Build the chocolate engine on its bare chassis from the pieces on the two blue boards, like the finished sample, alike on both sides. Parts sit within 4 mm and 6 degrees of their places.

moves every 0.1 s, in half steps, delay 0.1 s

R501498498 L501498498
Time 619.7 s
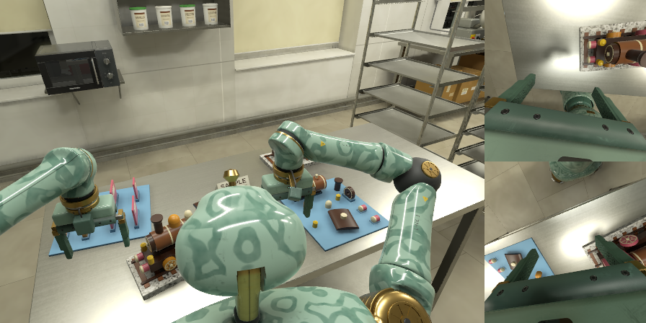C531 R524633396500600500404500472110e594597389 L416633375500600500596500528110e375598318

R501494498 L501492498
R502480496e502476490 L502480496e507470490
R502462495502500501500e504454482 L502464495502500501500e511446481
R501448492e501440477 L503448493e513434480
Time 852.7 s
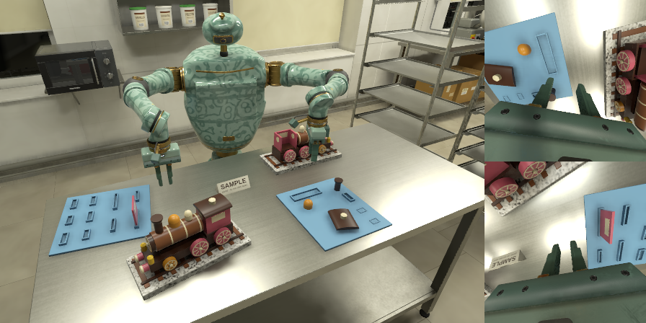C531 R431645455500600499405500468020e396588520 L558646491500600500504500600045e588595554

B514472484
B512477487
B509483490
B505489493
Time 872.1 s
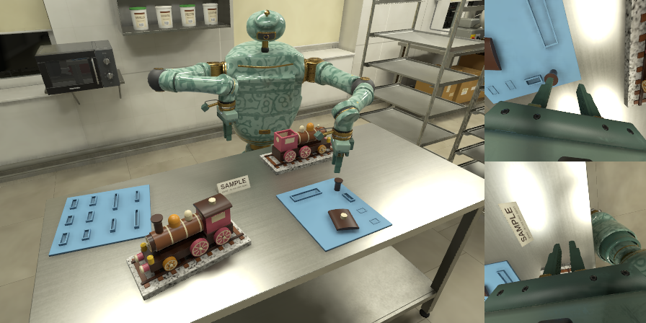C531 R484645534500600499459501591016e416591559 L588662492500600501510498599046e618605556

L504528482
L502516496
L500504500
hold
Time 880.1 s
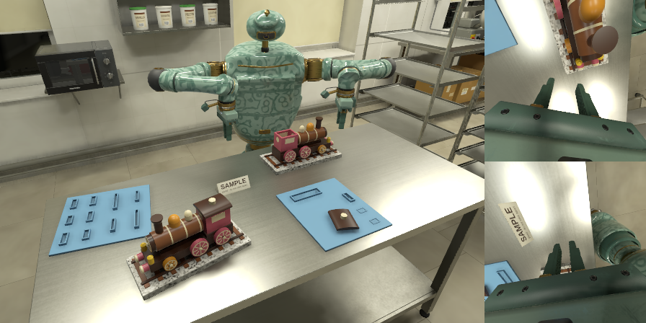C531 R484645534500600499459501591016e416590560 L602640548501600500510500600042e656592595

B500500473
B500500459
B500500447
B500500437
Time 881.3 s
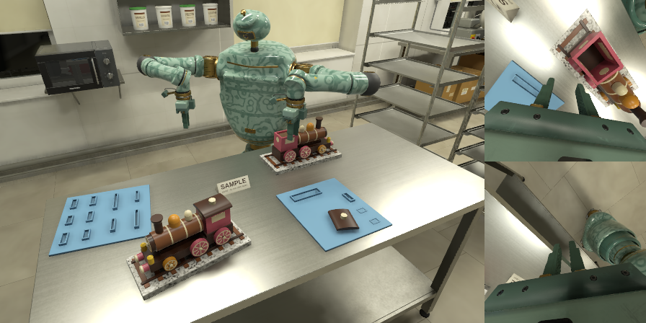C531 R435645568500600499509501600016e387590624 L544640522501600500557500582042e615592536

B500500476
B500500489
B503498494
B508495489
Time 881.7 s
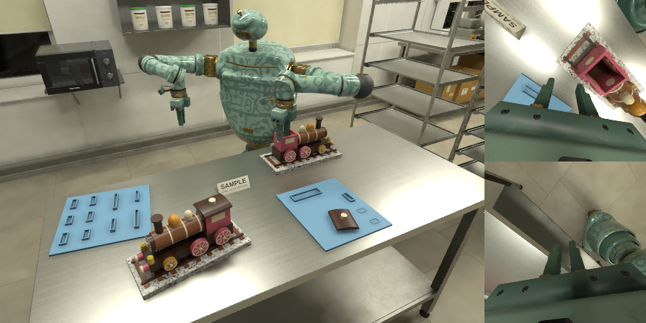C531 R431645573499600499514501599016e386590630 L538640521501600499561500579042e609592532

B513491479
B517488471
B520485465
B522484462
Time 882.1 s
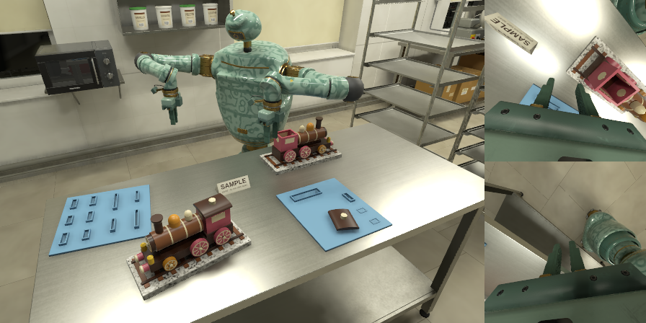C531 R418645576499600499521501598016e378590637 L521640517501600499567500574042e592592522

B523484461
B522485463
B520486466
B516488471
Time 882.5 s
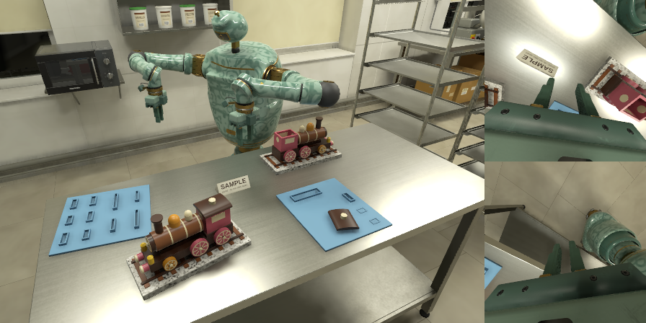C531 R400645584500600499532501595016e367590649 L496640513501600499575500566042e568592510

B512491479
B507495487
hold
R504498500500500500500
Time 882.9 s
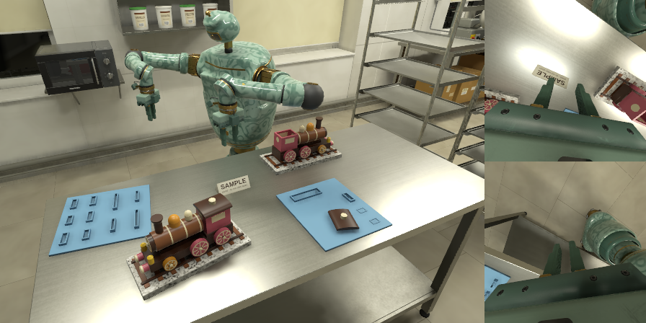C531 R394645587500600499536501593016e364590654 L486640513501600499578500563042e558592506

R504498502
hold
hold
hold
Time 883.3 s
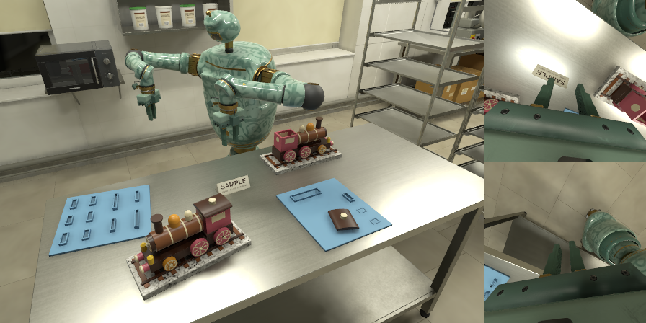C531 R394645587500600499536501593016e364591653 L487640513501600499578500563042e558592507

hold
L509500495500500500492
L521504487500498500500
L537508475
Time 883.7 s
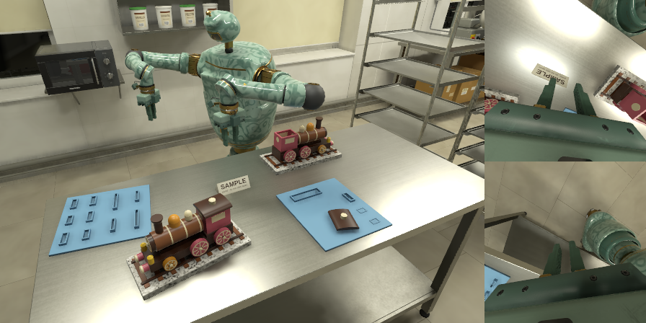C531 R394645587500600499536501593016e364591654 L489641511501600499577500564034e560593507

L555510463500496500500
L571510452500496500500
L581512444500496500500
L585514441498496499500
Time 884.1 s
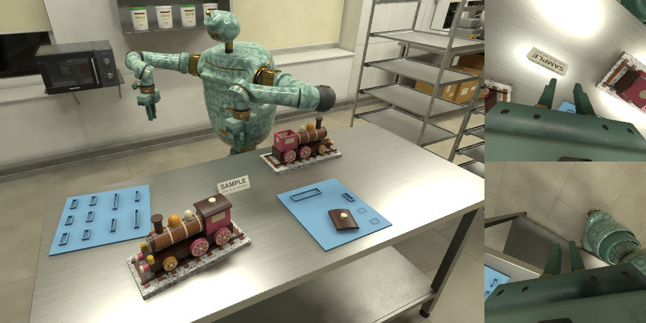C531 R394645587500600499536501593016e364591654 L503643501500600500576500566034e573597514

L586516439498494499500
L586516439498494499500
L588516438500494500500
L588514438500496500500
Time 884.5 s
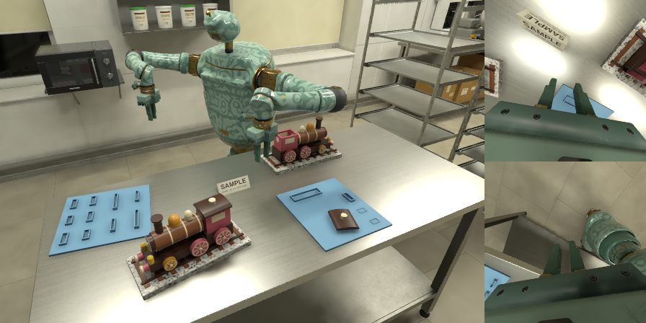C531 R394645587500600499536501593016e364591654 L522647488500600500573500569034e585600522

L587514440499494497500
L585514441499494497500
L586514439498494499500
L586514439
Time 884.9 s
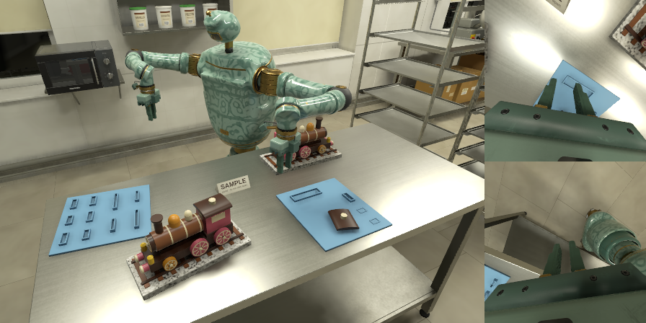C531 R394645587500600499536501593016e364591654 L540650475501600500570499571034e590601527

L586516437498496499500
L584516438498494499500
L584514438498494499500
L586514437498494499500
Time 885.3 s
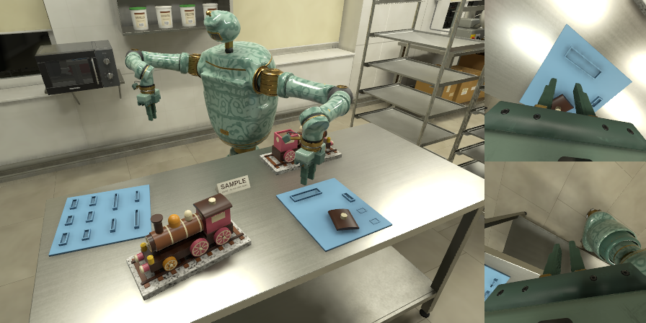C531 R394645587500600499536501593016e364591654 L559653463501600500567499574034e590601527

L585514437498494499500
L583514440
L580516441498496499500
L569518447498496499500
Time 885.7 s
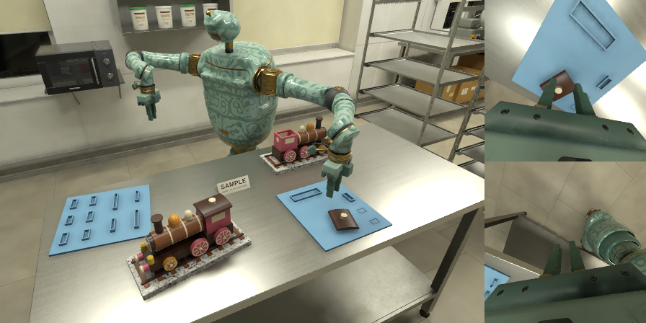C531 R394645587500600499536501593016e364591654 L578657450501600501565499576034e584601522

L551520459498496499500e458496462
L531520474
L513516486
L502512495499500497500
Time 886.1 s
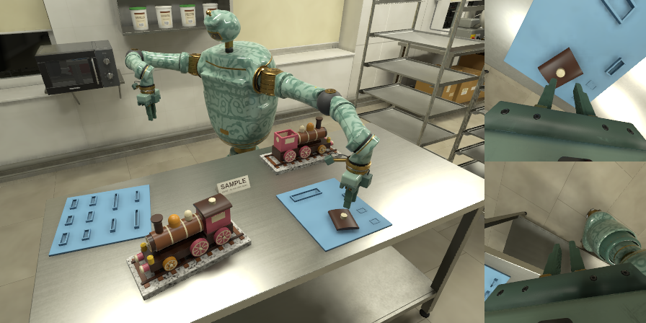C531 R394645587500600499536501593016e364590654 L586661444501600501563499577034e577601516

L499504497
hold
hold
hold
hold
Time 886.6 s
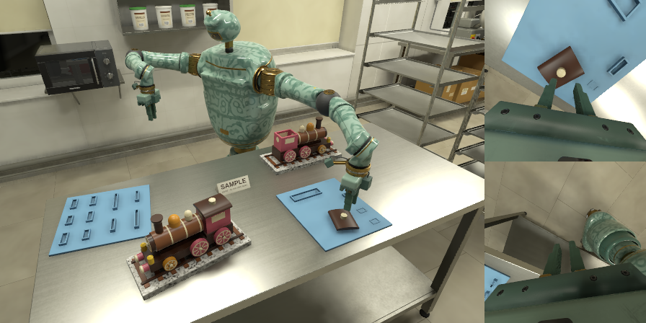C531 R394645587500600499536501593016e364590654 L586662444502600500563498578034e577602516

hold
L497498501
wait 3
L498504499
L494512499
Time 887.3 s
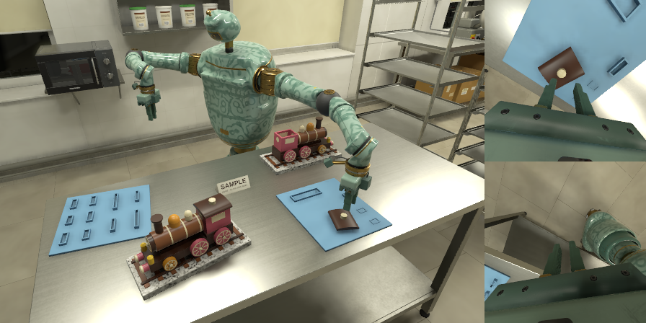C531 R394645587500600499536501593016e364590654 L585662444502600500563499578034e577602516

L487522499500502500500
L483528499
L486526498499502502500
L492518499
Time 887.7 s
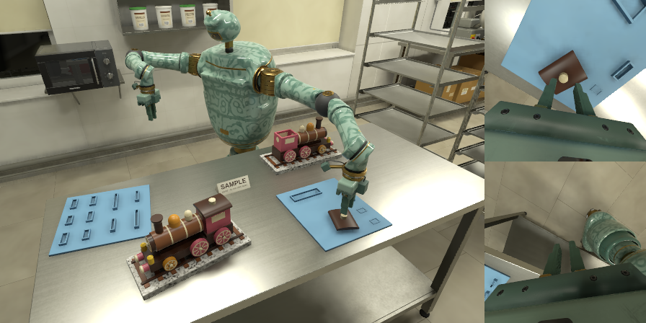C531 R394645587500600499536501593016e364590654 L583667444502600500564498577034e576603515

L497508501
hold
hold
hold
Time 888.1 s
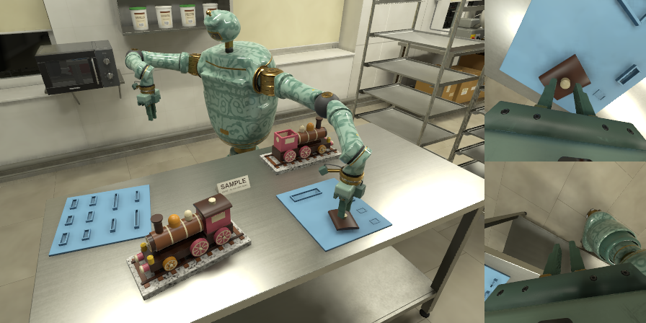C531 R394645587500600499536501593016e364590654 L582669443502600500564499577034e576603515

L500504500
L500510500
L502516501
L502518501
L500512500
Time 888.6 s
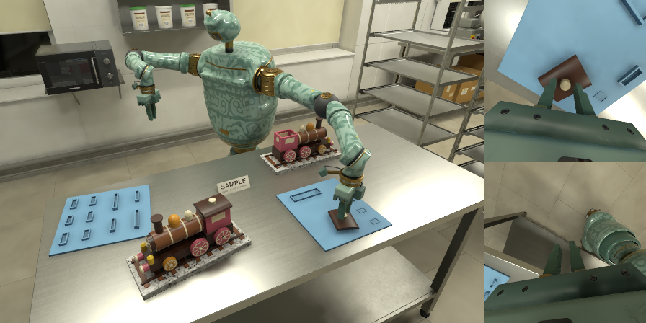C531 R394645587500600499536501593016e364590654 L582672443502600500564499577034e575604514

L500506500
hold
L499500502500500500482
hold
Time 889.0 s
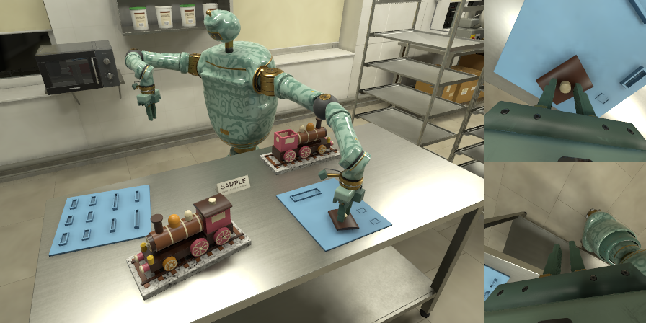C531 R394645587500600499536501593016e364590654 L582673443502600500564499577034e574605514

hold
hold
L502498501
L502488501
L500474500
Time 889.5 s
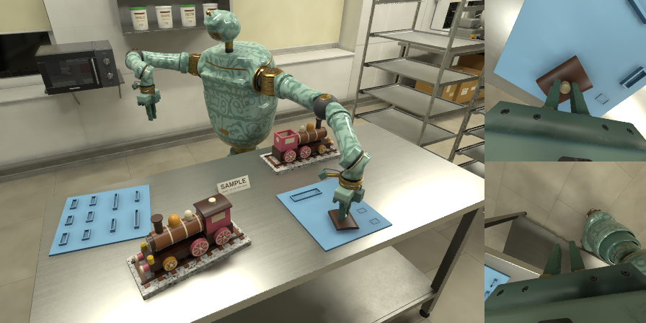C531 R394645587500600499536501593016e364590654 L582673443502600500564499577020e575604514

L499452502
L496438505500502500500
L480442515500512500500
L459454528501520498500
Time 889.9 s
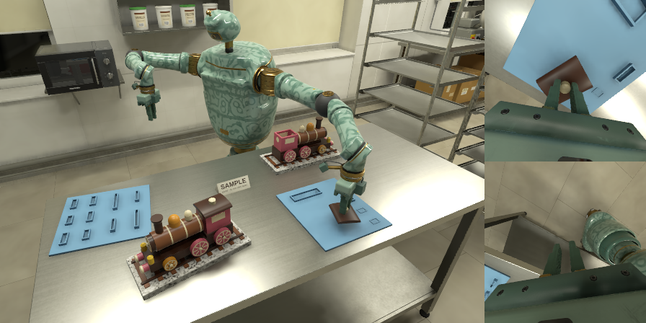C531 R394645587500600499536501593016e364590654 L581663444501600500565499576020e578602517

L438464543502528501500
L422468553502536501500
L413470558502542501500
L411470559502544501500
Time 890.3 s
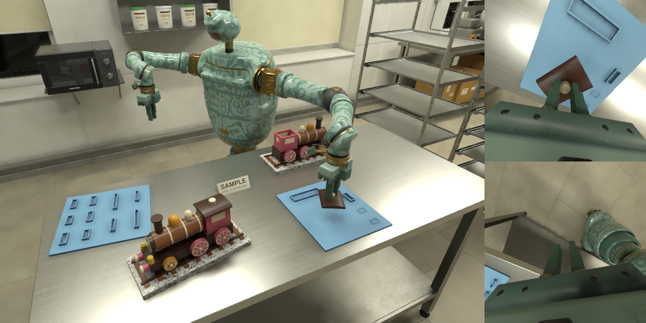C531 R394645587500600499536501593016e364590653 L567655453502600499581499559020e586601523

L410468561502544501500
L413470560502544501500
L411470559504544502500
L410470561504544502500
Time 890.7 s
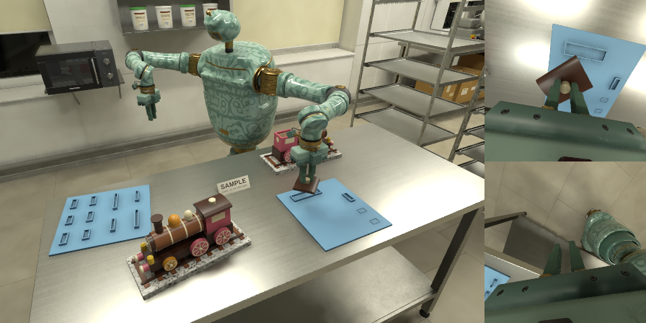C531 R394645587500600499536501593016e364590653 L549649465502600499595498530020e588600525

L410470561502544501500
L410470561502544501500
L411470559502542501500
L410470561502542501500
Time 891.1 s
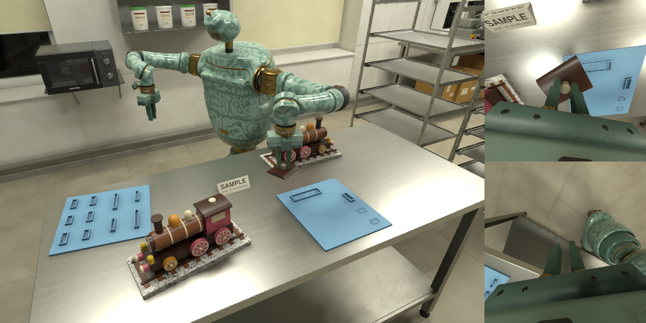C531 R394645587500600499536501593016e364590653 L529642477502600499600498499020e584599521

Re498500499 L411468559502544501500e462482468
L411468559502544501500
L411468559502544501500
L413472560502542501500
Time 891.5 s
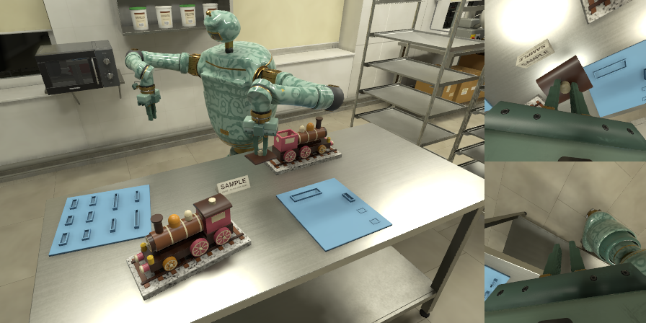C531 R394645587500600499536501593016e364590653 L510636489501600499595499468020e574595514

L422472553502538501500
L434476545502532501500
L453484532502522501500
L471490520502514501500
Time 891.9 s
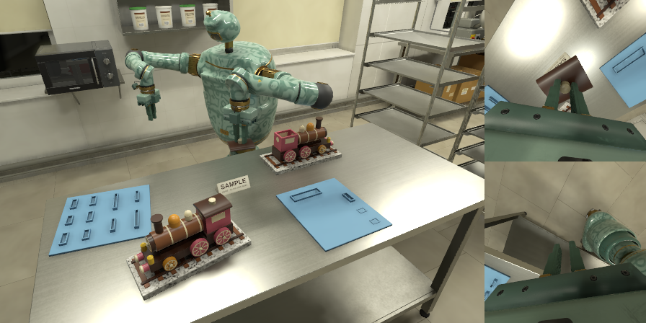C531 R394645587500600499536501593016e364590653 L495631500501600499583499444020e563592509

L487494510
hold
hold
hold
hold
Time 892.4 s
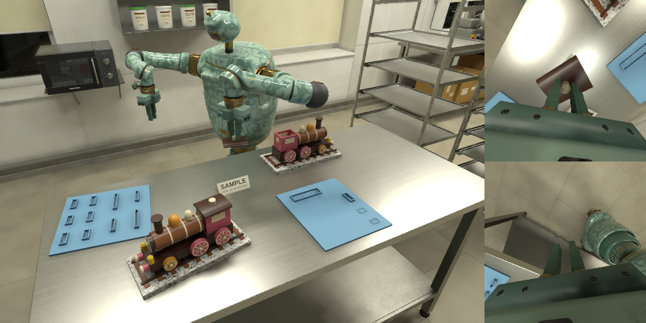C531 R394645587500600499536501593016e364590654 L492630501501600500581500441020e562591508

L502498501
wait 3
B496500503
B486501513
B471502526
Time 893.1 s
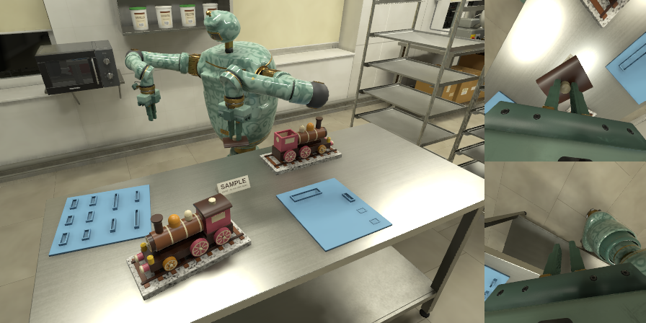C531 R396645587500600500535500594016e365590653 L495630502501600500582499442020e565591511

B457503538
B447504547
B443504551
B443503551
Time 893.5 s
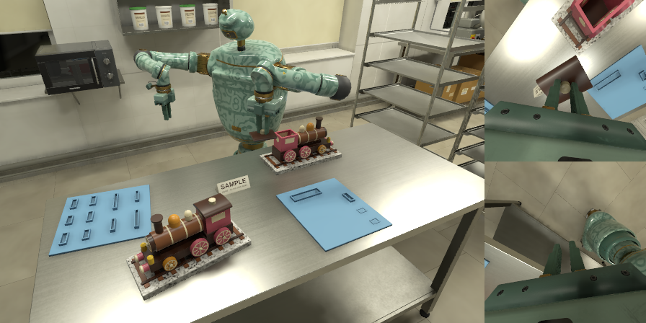C531 R419645589500600499522501597016e379590650 L528630518500600500588500453020e596591535

B447503548
B455503540
B468502529
B483501516
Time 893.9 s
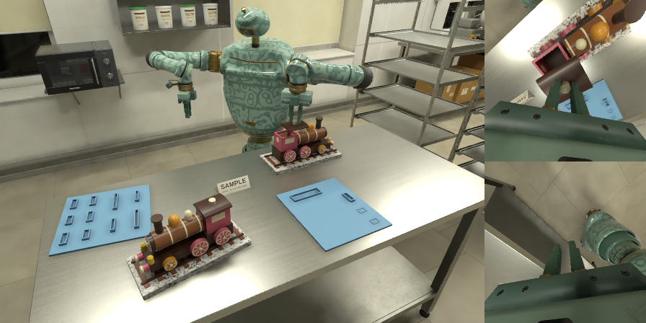C531 R439645594499600499510501599016e392590650 L556630537500600500593500464020e621591561

hold
hold
hold
hold
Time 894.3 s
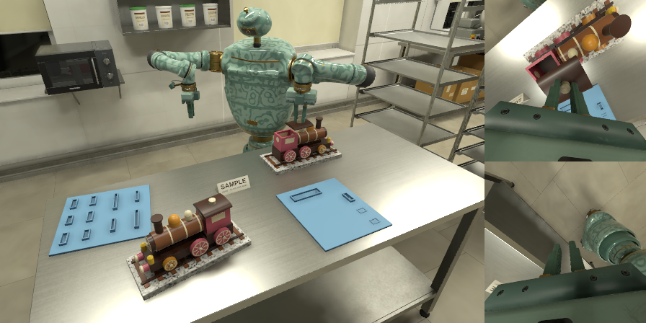C531 R439645593500600500510500600016e392590649 L557630537501600500594499465020e622591563

hold
hold
hold
L494500504
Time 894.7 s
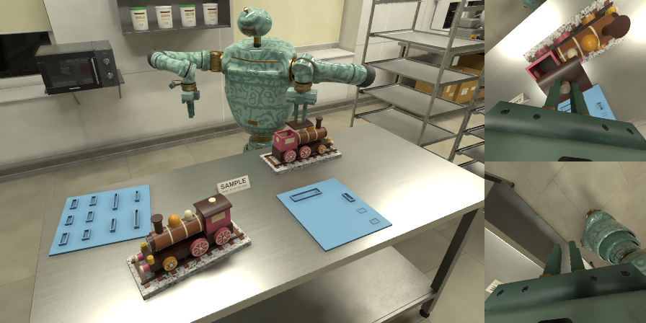C531 R439645594500600499510501600016e392590649 L557630537501600500594500465020e622591563

L483502508
L467506512
L456514516
L455524518
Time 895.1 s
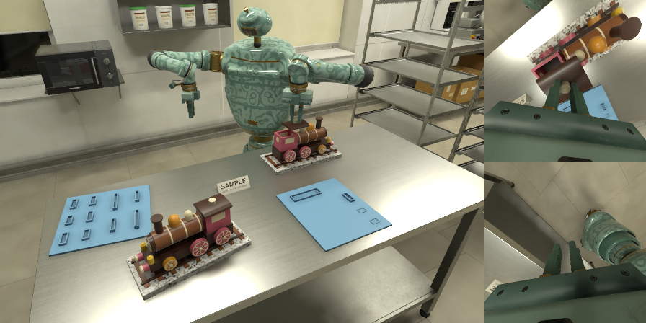C531 R439645594500600499510501600016e392590649 L551632539501600500594499465020e618591560

L461530514
L476528509
L491520505
L499510502
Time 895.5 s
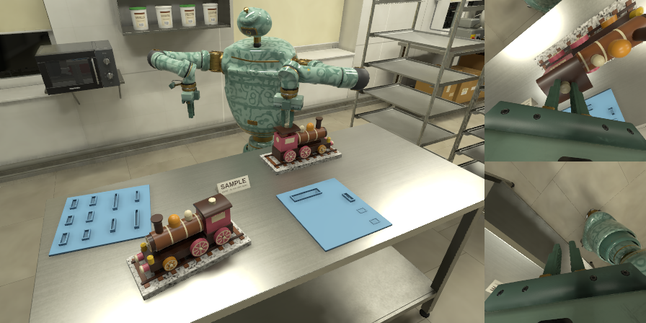C531 R439645594500600499510501600016e392590649 L545638541501600500594499465020e614593557

hold
L499498502
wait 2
L502500501
L502502501
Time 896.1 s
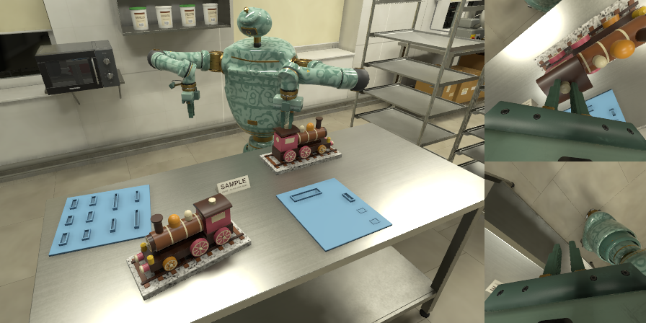C531 R439645594500600499510501600016e392590649 L545638541500600500594500465020e614593557

L501506503
L501508503
L501510503
L500510500
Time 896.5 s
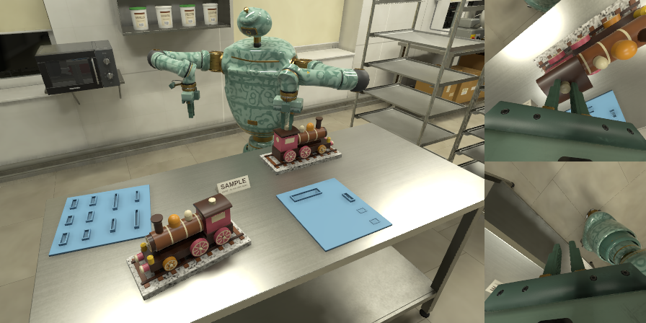C531 R439645594500600499510501600016e392590649 L545640542501600500594500465020e615594557

L500506500
L500502500
hold
L501500503
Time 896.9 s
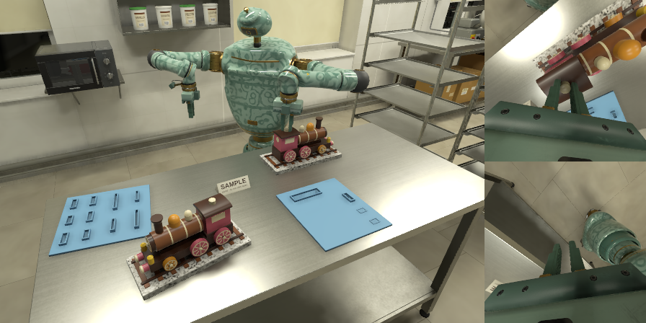C531 R439645594500600499510501600016e392590649 L545641541501600500594500465020e615595557

hold
hold
L500500500500500500511
hold
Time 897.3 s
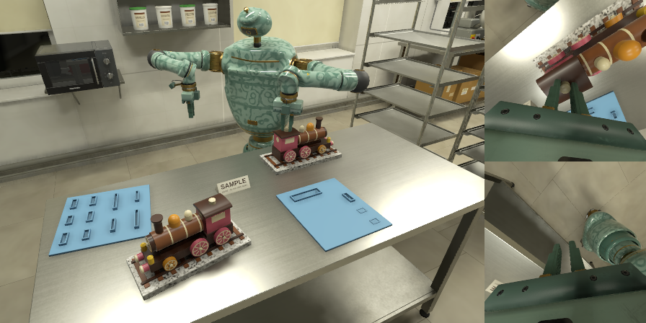C531 R439645594500600499510501600016e392590649 L545642542500600500594500465031e615595557

hold
hold
hold
L499490502
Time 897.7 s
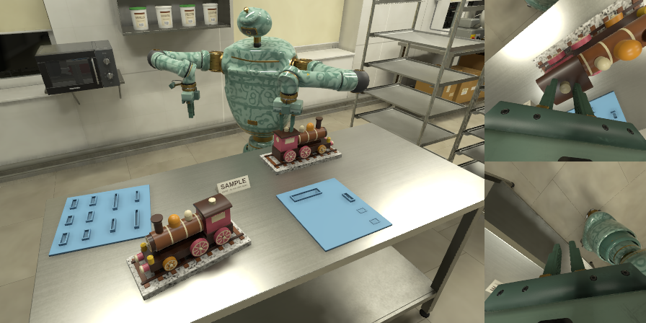C531 R439645594500600499510501600016e392590649 L545642541500600500594500465031e615595557

L498480504
L494472513
L488470527
L477482549
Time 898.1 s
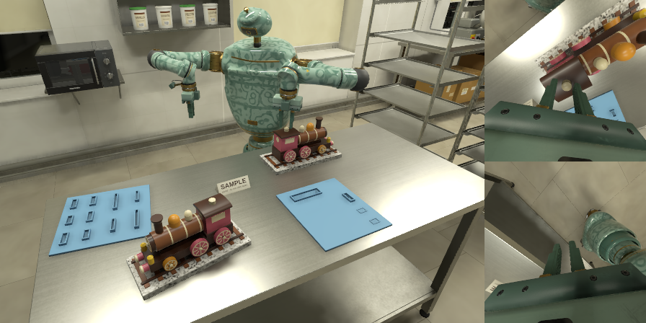C531 R439645594500600499510501600016e392590649 L543637544500600500594500465031e614592557

L465498565
L460514576
L458524580
L462528571
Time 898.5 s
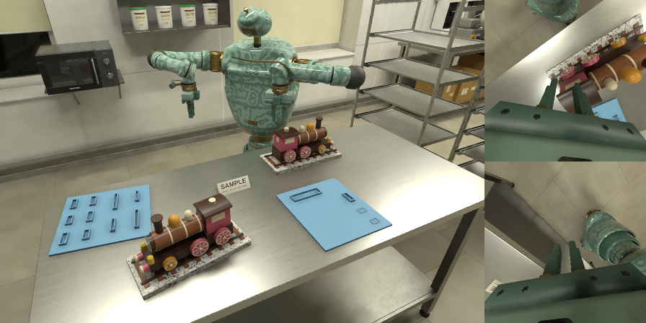C531 R439645594500600499510501600016e392590649 L535639559500600500594500465031e607590554

L470524559
L479518543
L489510526
L495504511
